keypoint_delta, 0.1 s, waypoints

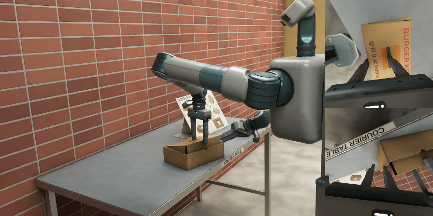R 293 536 1705, -70 50 51, -72 -44 -55, 31. L 163 502 1613, -2 100 2, -60 -3 80, 73. Base. Camera 624, -1 20 98, 100 6 0

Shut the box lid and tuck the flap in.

R499503501499501496505507501 L489524514528512466522483474 B500500500
